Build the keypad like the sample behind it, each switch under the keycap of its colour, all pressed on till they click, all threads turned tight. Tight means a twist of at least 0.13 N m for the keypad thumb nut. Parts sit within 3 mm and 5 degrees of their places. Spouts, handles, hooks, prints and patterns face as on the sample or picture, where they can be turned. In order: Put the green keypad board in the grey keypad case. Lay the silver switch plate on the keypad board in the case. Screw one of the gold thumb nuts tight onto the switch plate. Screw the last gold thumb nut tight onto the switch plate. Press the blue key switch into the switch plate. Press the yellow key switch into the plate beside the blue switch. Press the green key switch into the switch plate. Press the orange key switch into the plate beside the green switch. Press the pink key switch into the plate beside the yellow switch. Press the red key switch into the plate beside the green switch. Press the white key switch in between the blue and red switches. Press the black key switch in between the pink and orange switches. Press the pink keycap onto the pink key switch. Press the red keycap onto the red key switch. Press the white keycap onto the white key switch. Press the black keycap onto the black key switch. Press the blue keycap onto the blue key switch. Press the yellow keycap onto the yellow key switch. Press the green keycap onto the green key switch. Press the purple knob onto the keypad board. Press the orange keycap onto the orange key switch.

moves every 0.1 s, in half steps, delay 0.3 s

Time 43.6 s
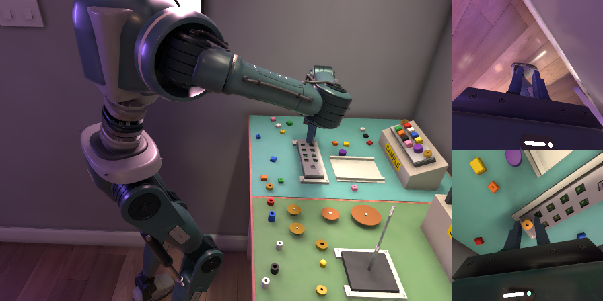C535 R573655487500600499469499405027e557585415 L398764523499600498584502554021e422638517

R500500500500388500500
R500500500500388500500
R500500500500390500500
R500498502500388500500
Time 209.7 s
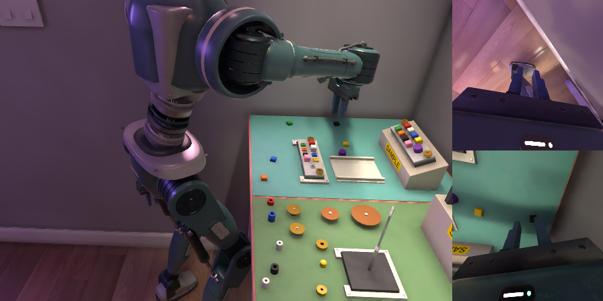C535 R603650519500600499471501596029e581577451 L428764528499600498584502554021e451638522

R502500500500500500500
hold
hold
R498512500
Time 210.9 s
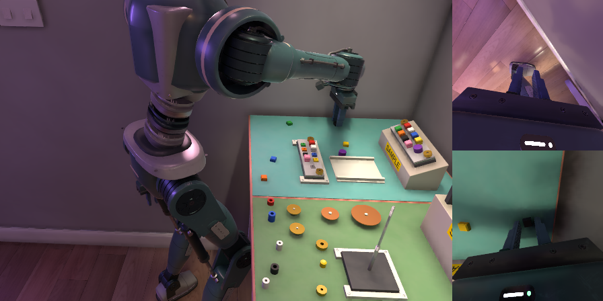C535 R605660522500600499488501599029e576582457 L428764528499600498584502554021e451638522

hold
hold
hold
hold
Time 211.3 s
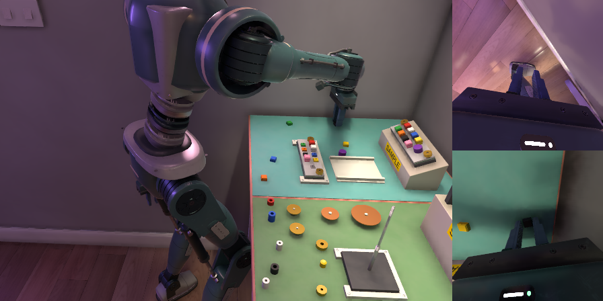C535 R605660522500600499488501599018e576582457 L428764528499600498584502554021e451638522

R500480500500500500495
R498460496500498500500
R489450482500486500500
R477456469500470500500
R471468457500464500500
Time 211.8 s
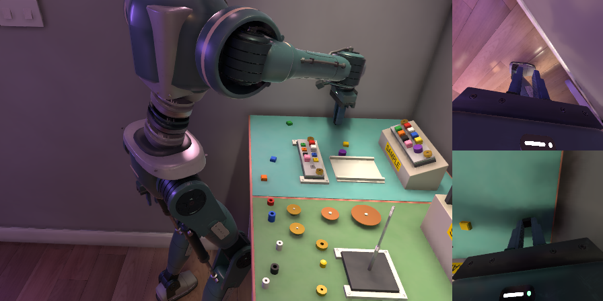C535 R605657522501600499488501599016e577581456 L428764528499600498584502554021e451638522

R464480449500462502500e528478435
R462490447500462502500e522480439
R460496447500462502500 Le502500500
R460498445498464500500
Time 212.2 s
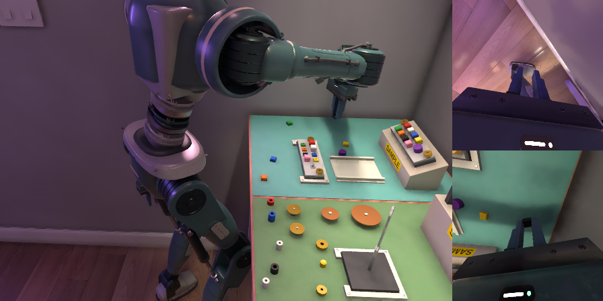C535 R600649514501600499467501594017e583576445 L428764528499600498584502554021e451638522

R460500445498464500500
R460500447500464500500
R460502447500464502500
R462500445498462502500
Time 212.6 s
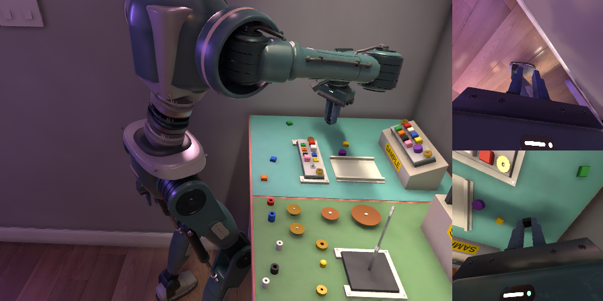C535 R591648502501600499442501581016e588572432 L427764528499600498584502554021e451638522

R462500445498462500500
R462500447500464500500
R462500447500464500500
R462500445500464500500
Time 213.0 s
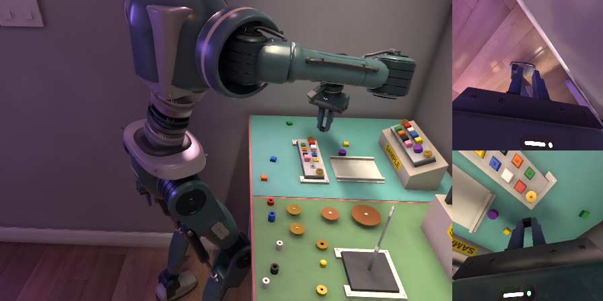C535 R583648491501600499421501561016e589571421 L428764528499600498584502554021e451638522

R460502445498464500500
R462502447498464500500
R462504447500462502500
R467508455500462502500e495492466
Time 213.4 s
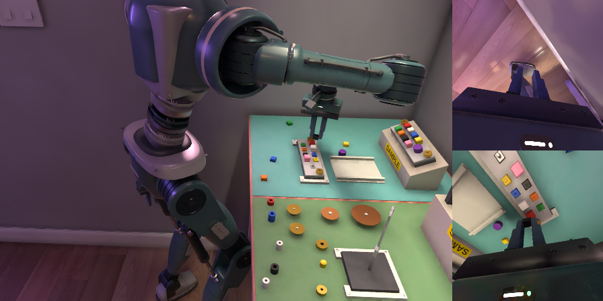C535 R574648479501600500407501538016e589570410 L428764528499600498584502554021e451638522

R475512465500466500500
R487508480498480500500
hold
hold
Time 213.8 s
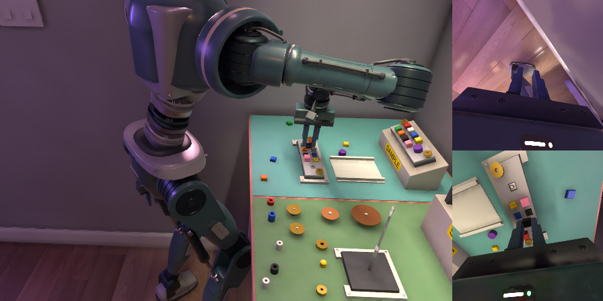C535 R567649468501600500401501510016e587569402 L427764528499600498584502554021e451638522

R500500500500500500500
hold
R500506502
R500512502
R500512500
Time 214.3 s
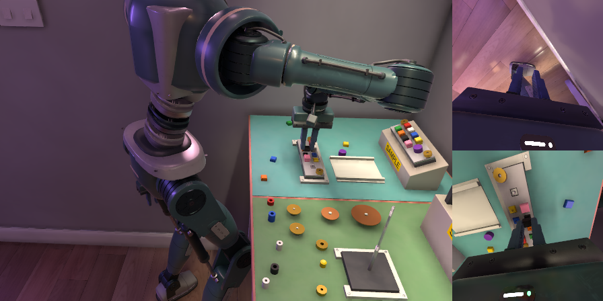C535 R566650467500600499400501504016e587569400 L428764528499600498584502554021e452638522

R498510500
R500510500
R500508500
R500504500
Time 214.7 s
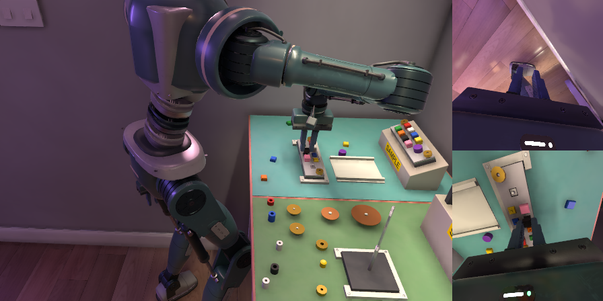C535 R566652467500600499400501504016e587570401 L428764528499600498584502554021e452638522

hold
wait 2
R500500500500500500510
R500500500500500500504
R500498500
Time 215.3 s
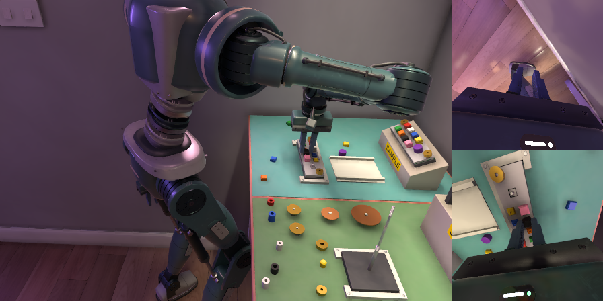C535 R566653467501600499400501504016e587570401 L428764528499600498584502554021e452638522

R500490500
R500484500
R500488500
hold
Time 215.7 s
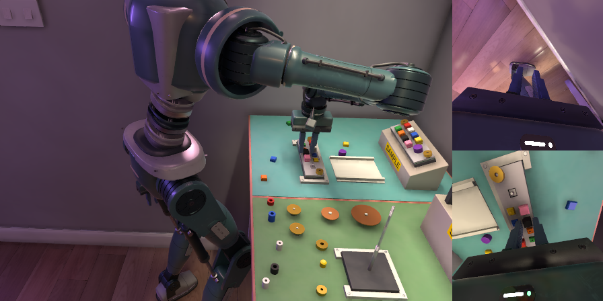C535 R565653467501600499400501504020e587570401 L427764528499600498584502554021e452638522

hold
R500500500500500500487
hold
hold
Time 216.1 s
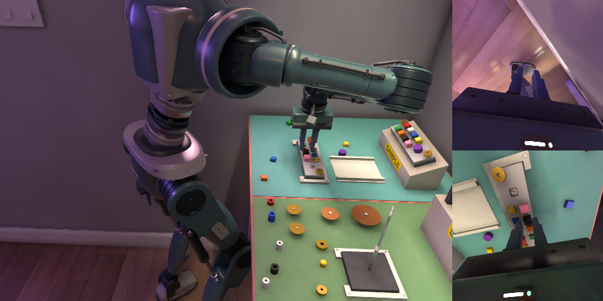C535 R566650467501600499400501504020e587569401 L428764528499600498584502554021e452638522

hold
hold
R500506500
R500512500
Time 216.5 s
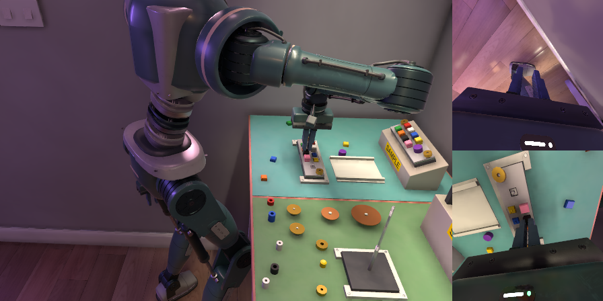C535 R566650467501600499400501504005e587569401 L428764528499600498584502554021e452638522

R500516500
R500518500
R500528498
R500534500
R500536500
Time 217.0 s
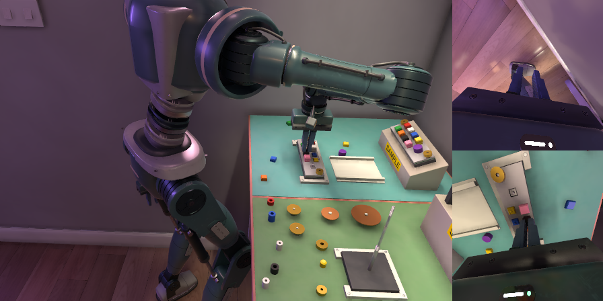C535 R565652467501600499400501504005e587570401 L428764528499600498584502554021e452638522

hold
hold
R500516500
R498498500
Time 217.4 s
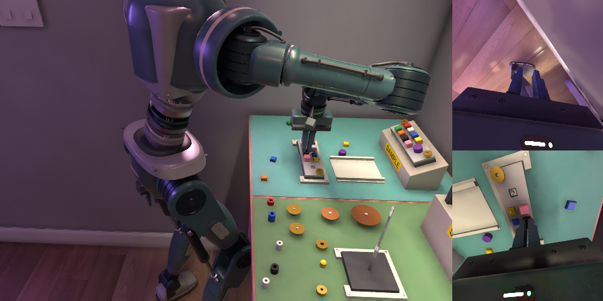C535 R565652467502600499400502504005e587570401 L428764528500600498584501554021e451638522

R490482500502500502500
R476472501502502500524
R446478500500510500500
R418492500500520500500
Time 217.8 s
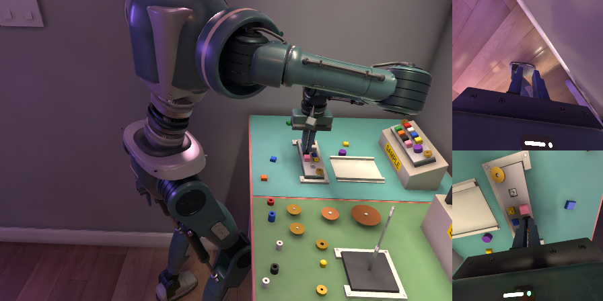C535 R565651467501600499400501504005e587570401 L427764528499600498584502554021e452639522

R408506499500526500500
R412518499500528500500
R440530500500526500500
R470536499500524500500
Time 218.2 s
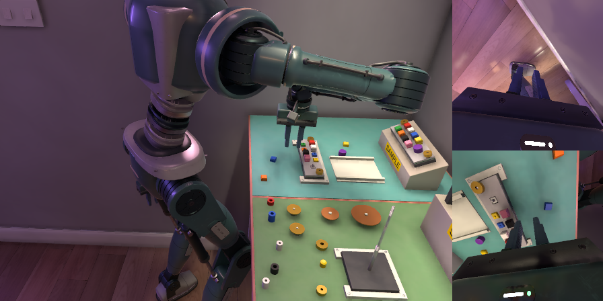C535 R552648467501600499401501515028e588571404 L428764528499600498584502554021e452638522

R490524498500516502500
R498508500
hold
hold
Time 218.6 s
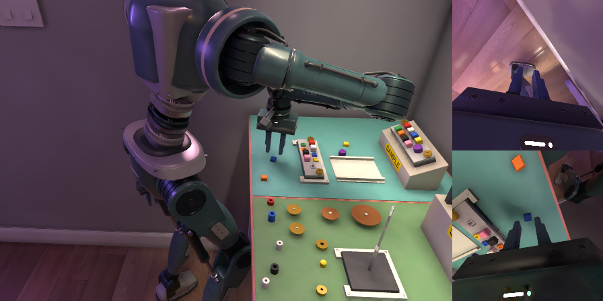C535 R541654467501600499405501533029e587580412 L428764528499600498584502554021e452638522

R502512500500504498500
R502524500500506498500
R502526500
R500520500
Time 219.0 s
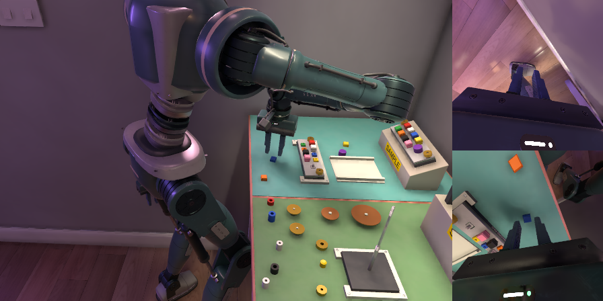C535 R541655467501600499406501534029e587580411 L428764528499600498584502554021e452638522

R500512500
hold
R500502500
R500500500500500500484
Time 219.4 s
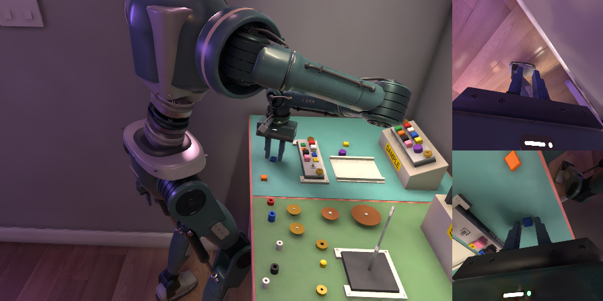C535 R541660467501600499407501536029e586583412 L428764528499600498584502554021e452638522

R500500500
hold
hold
hold
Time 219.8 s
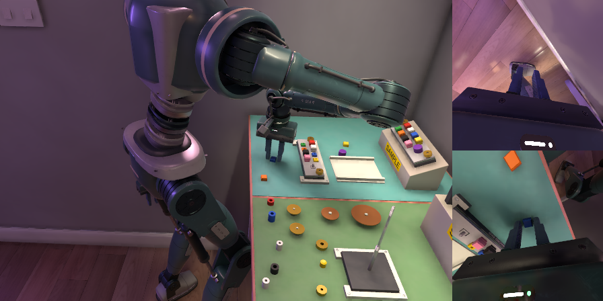C535 R541660467501600499407501536021e586583412 L428764528499600498584502554021e452638522

R500500500502500500495
hold
hold
hold
R500486500
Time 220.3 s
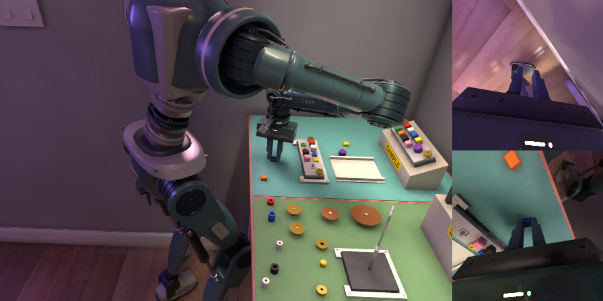C535 R541660467501600500407501536016e586583411 L428764528499600498584502554021e452638522

R500472500500504500500
R504466502500516500500
R510464500502528500500e504478488
R518470499502536500500
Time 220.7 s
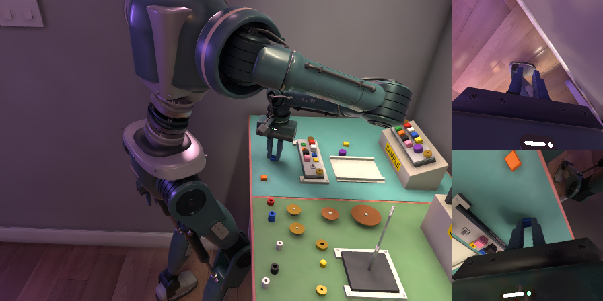C535 R541658467501600500407501536016e586583411 L428764528499600498584502554021e452638522

R524474501502536502500
R530480501504536502500
R534486499504536500500
R536492499504536500500
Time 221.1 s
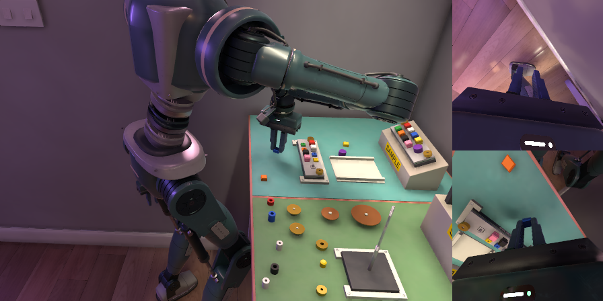C535 R544651467501600501417500556016e587579408 L428764528499600498584502554021e451638522

R538496499504536500500
R538498499502536502500
R538500499502536502500
R536500501504536502500
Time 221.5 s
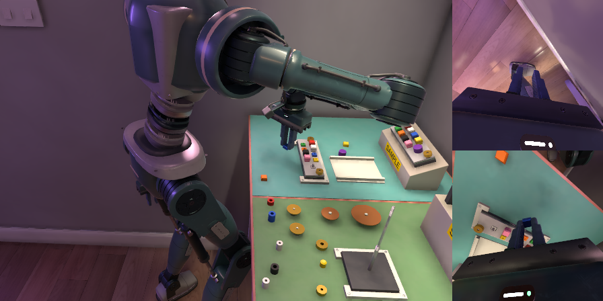C535 R551648467501600504435498576016e586577401 L428764528499600498584502554021e451638522

R536500501504536502500
R536500499504536502500
R538502499504536502500
R536502499504536502500
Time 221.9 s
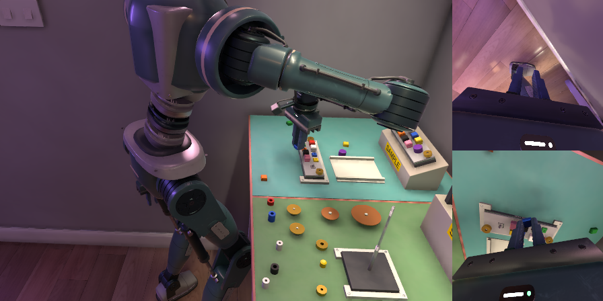C535 R560648467501600506459495591016e585576396 L428764528499600498584502554021e451638522

R536504499502536502500
R534508501502536502500
R530510501504534502500
R516508500504520502500
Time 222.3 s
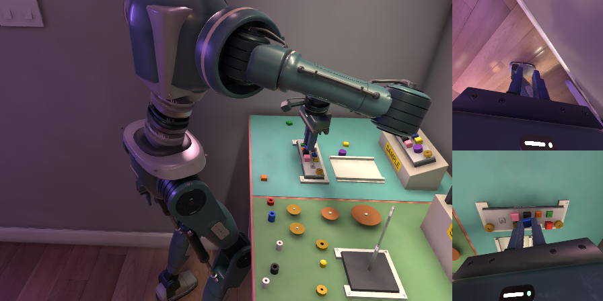C535 R567648466502600509485492599016e583575391 L428764528499600498584502554021e451638522

hold
R500500500500500500500
hold
hold
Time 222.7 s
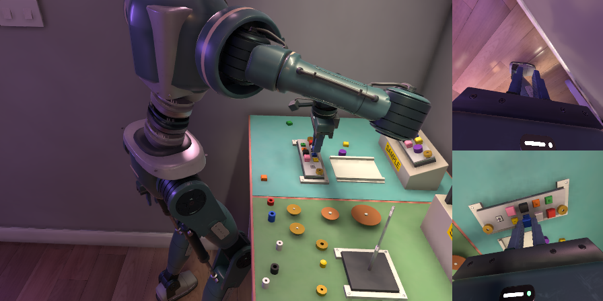C535 R572650466502599510504490599016e582576389 L428764528499600498584502554021e451638522

R500506500
R500512500
R500512500
R500508500
R498508500
R498510500
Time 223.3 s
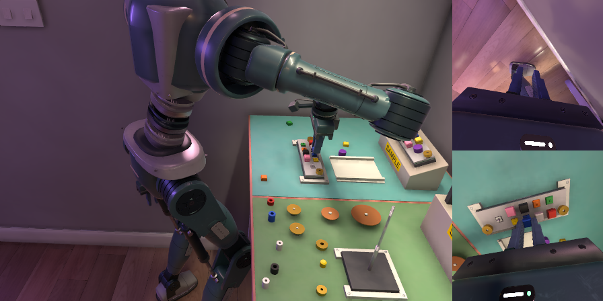C535 R572651466502599510504490599016e582577389 L428764528499600498584502554021e451638522

hold
hold
R500502500510500500500
R500500500520500499510
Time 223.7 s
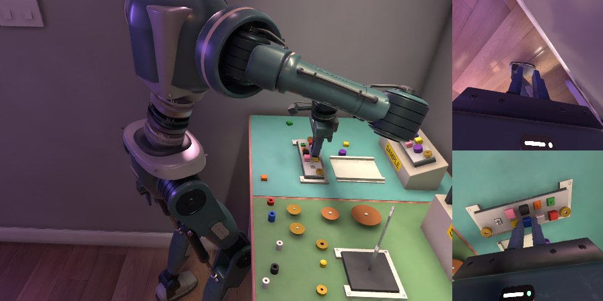C535 R572653466502599510504490599016e582578390 L428764528499600498584502554021e451638522

R500500500516500500504
R500498500504500500500
R500492502490500500500
R500486502478500503500
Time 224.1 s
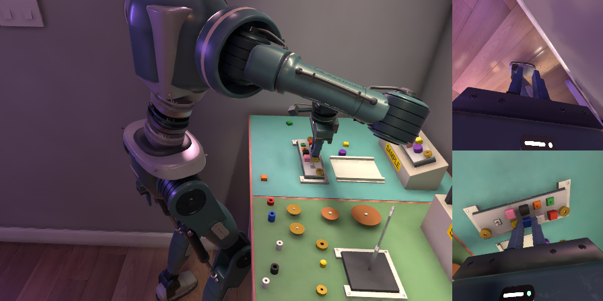C535 R572653466502598517504483598021e580577386 L428764528499600498584502554021e451638522

R500488500472500503500e524492553
R500494500474500503500
R500498500484500500500
R500500500494500500500
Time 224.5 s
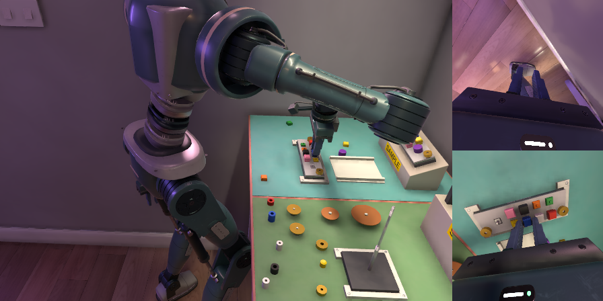C535 R572651466502599512504488599020e582577389 L428764528499600498584502554021e451638522

hold
R500500500500500500487
hold
hold
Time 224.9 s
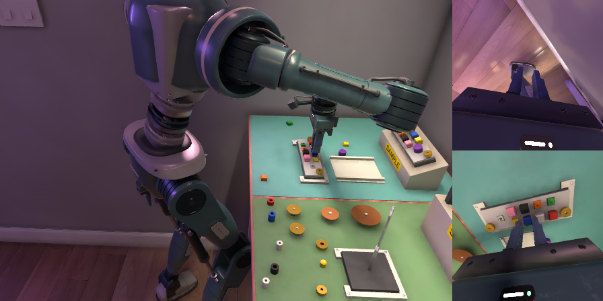C535 R572651466501600499504501600020e585576396 L428764528499600498584502554021e451638522

hold
hold
R500506500
R500512500
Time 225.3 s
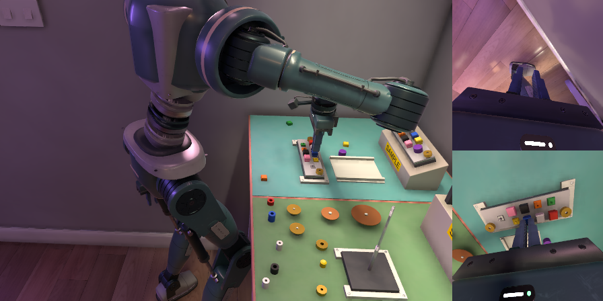C535 R572651466501600499505501600005e585576396 L428764528499600498584502554021e451638522

R500516500
R500518500
R500528500
R500536500
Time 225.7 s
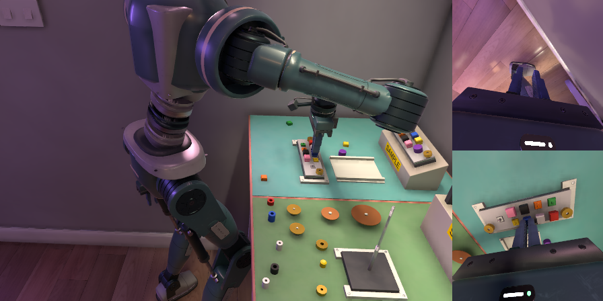C535 R572652466501600499504501600005e585577396 L428764528499600498584502554021e451638522

R500536500
hold
hold
R500516500
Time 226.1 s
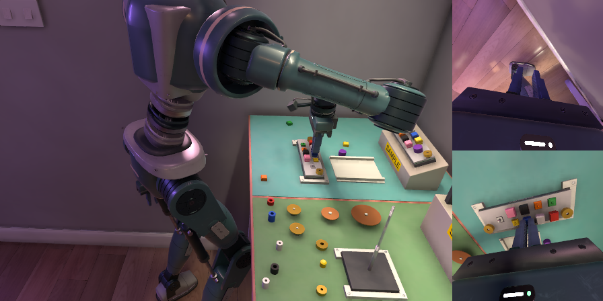C535 R572652466501600499504501600005e585577396 L428764528500600498584501554021e451638522

R502498502
R508484508
R520472515502500500524
R547476533502504500500
R574490550500508500500
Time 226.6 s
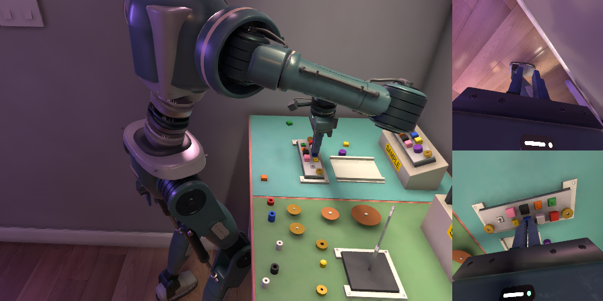C535 R572652467500600498504502600005e585577396 L427764528499600498584502554021e451638522

R586498559500510500500
R588502561500510500500
R582510558500510498500
R578520554500510498500
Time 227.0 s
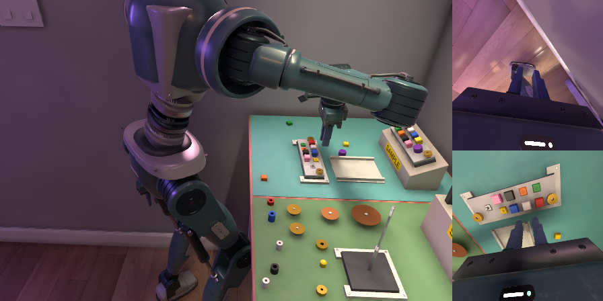C535 R582648473500600499507501600025e586576401 L428764528499600498584502554021e451638522

R553530536500508500500
R529534519502508500500
R510524506502506498500
hold
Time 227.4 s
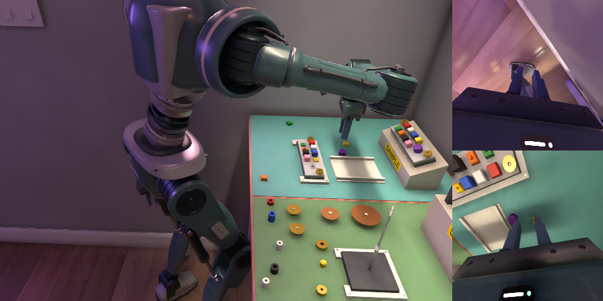C535 R600650486500600498515502599029e588577415 L428764528499600498584502554021e451638522

hold
hold
R500512500500504500500
R500524500500508500500
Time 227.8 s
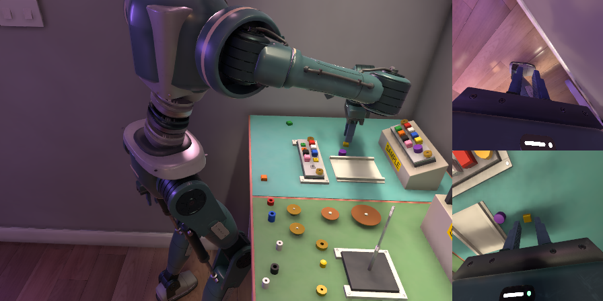C535 R604654488500600499519501598029e587580418 L428764528499600498584502554021e451638522

R500526498
R500520498500502500500
R500512500
R500506500
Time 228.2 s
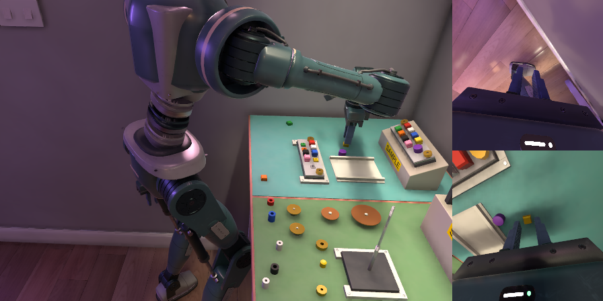C535 R604657488500600499522501598029e587581419 L428764528499600498584502554021e451638522

Re502494502
hold
hold
R498500502500500500484
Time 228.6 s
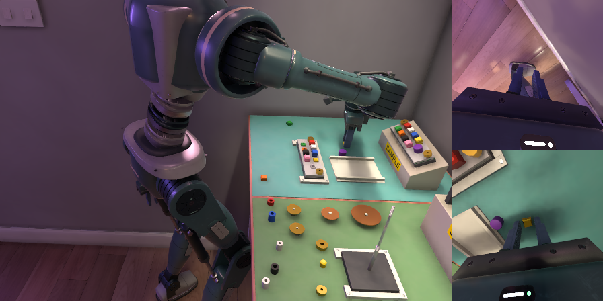C535 R604660488500600499523501597029e587582419 L428764528499600498584502554021e451638522

hold
R500500500
hold
hold
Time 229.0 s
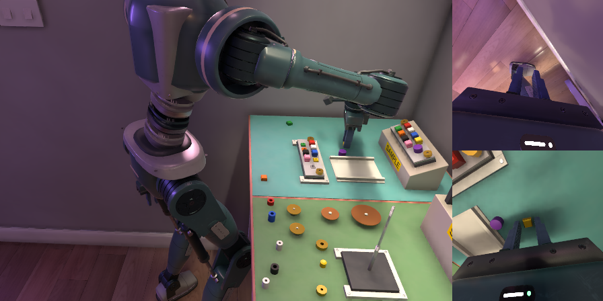C535 R604660488500600499523501597029e587581419 L428764528499600498584502554021e451638522

hold
R500500500500500500495
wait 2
R500482500
R496462496
R479448481502496500500
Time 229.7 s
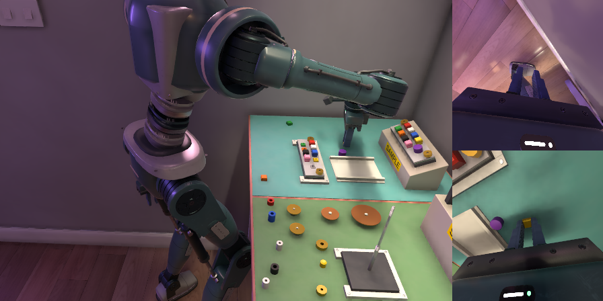C535 R604660488500600499523501597016e587581419 L428764528499600498584502554021e451638522

R459446463504492500500
R442462446506490500500
R432482438506490500500
R426496432506490502500
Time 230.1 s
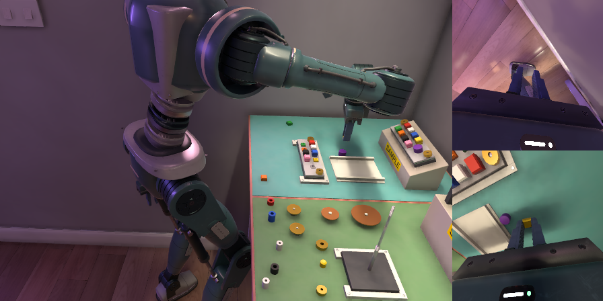C535 R600651485501600500521500598016e588578416 L428764528499600498584502554021e451638522

R426500434504490502500
R430502436504490500500
R434506442506492500500
R449510456506490500500
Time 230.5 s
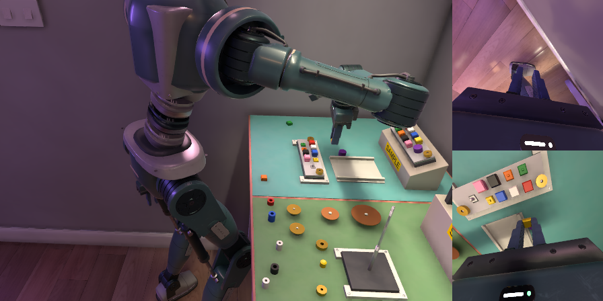C535 R586648472501600505513495599016e586575398 L428764528499600498584502554021e451638522

R465512471504490500500
R484508486502494500500
hold
hold
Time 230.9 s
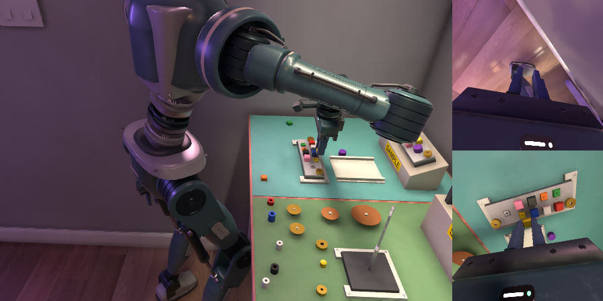C535 R573649461501600509506491599016e580575384 L428764528499600498584502554021e451638522

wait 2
R500506498
R500512498
R500512498
R500510500
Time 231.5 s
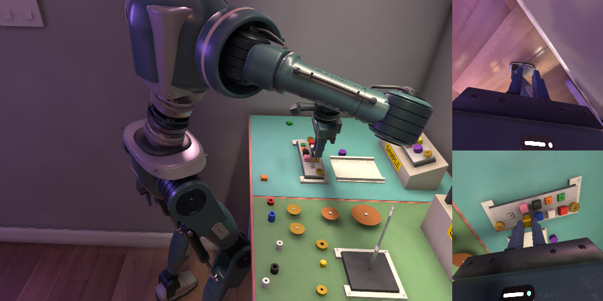C535 R572650460501600510504490599016e579575383 L428764528499600498584502554021e451638522

R500508502
R500508502
R500506500
hold
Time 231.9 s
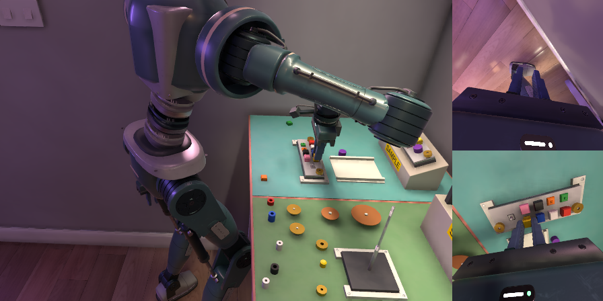C535 R572652459501600510504490599016e579576383 L428764528499600498584502554021e451638522

hold
R500500500510500498500
R500500500518500497510
R500500500514500500504
